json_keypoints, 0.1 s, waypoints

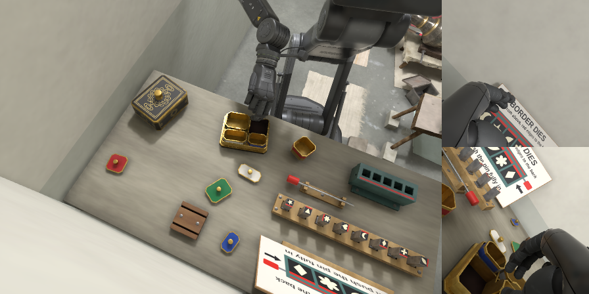R 301 -291 882, 36 -21 -91, 93 15 33, 17, tips 15 31 125, 24 63 125, 6 63 125, -10 41 66, -22 40 59. L 501 244 1105, 27 -96 1, -96 -27 -4, 96, tips 15 12 123, 21 -106 124, 4 -106 125, -13 -107 122, -28 -104 102. Base. Camera 735 -352 1580, -40 -3 -91, -14 99 3
{"right": {"points": [258.0, -265.6, 991.2, 284.1, -293.6, 876.0, 318.3, -288.2, 888.3], "thumb": [14.7, 30.8, 124.9], "index": [23.8, 62.5, 125.1], "middle": [6.4, 62.5, 125.4], "ring": [-9.9, 40.6, 65.7], "little": [-21.9, 39.9, 58.8]}, "left": {"points": [468.9, 359.5, 1103.0, 445.6, 228.3, 1102.3, 557.1, 259.7, 1107.3], "thumb": [15.0, 12.0, 123.1], "index": [21.1, -105.6, 124.2], "middle": [4.0, -106.2, 125.3], "ring": [-12.6, -106.9, 121.5], "little": [-28.1, -104.4, 102.2]}, "base": [0.0, 0.0, 0.000]}

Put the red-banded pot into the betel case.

{"right": {"points": [262.8, -250.4, 995.4, 290.4, -275.9, 880.0, 323.8, -267.6, 891.9], "thumb": [14.7, 30.8, 123.9], "index": [23.8, 62.6, 125.1], "middle": [6.4, 62.6, 125.4], "ring": [-9.9, 40.5, 65.1], "little": [-21.8, 39.9, 59.1]}, "left": {"points": [468.4, 359.7, 1103.3, 445.1, 228.4, 1102.6, 556.6, 259.9, 1107.5]}}
